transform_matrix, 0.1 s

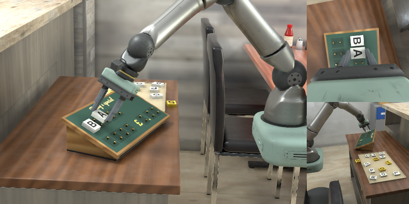R 644 305 113, 48 21 -85, 85 -34 40, 43. Camera 459 1719 590, 2 -95 -30, -100 -4 3
matrix: 0.209 0.851 0.481 0.644 0.917 -0.342 0.206 0.305 0.340 0.398 -0.852 0.113; gripper: 0.043

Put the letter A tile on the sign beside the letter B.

matrix: 0.209 0.851 0.481 0.647 0.917 -0.342 0.206 0.304 0.340 0.398 -0.852 0.106; gripper: 0.035
